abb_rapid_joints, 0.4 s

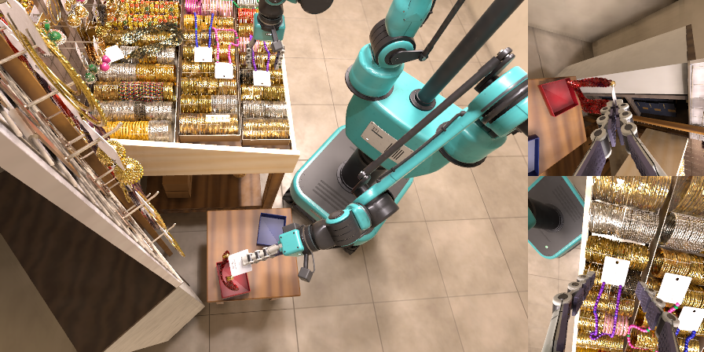R joints 46 2 128 -1 90 -89, 287 -450 871, -1 -2 -100, 69 -73 0, 73. L joints -14 51 144 27 40 56, 752 -84 788, 66 -48 -58, 47 -34 82, 1. Torso joints 31. Camera 896 -23 1617, -38 -21 -90, -65 75 10
T_ROB_R: MoveAbsJ [45.9,2.4,128.4,-1.2,89.7,-89.2], vmax, fine, tool0;
T_ROB_R: g_MoveTo 72.6;
T_ROB_L: MoveAbsJ [-14.3,50.9,143.7,27.5,40.5,55.7], vmax, fine, tool0;
T_ROB_L: g_MoveTo 1.0;
Set_torso [31.2];

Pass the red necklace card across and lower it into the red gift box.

T_ROB_L: MoveAbsJ [-14.2,50.9,143.7,27.6,40.4,55.6], vmax, fine, tool0;
T_ROB_L: g_MoveTo 0.0;
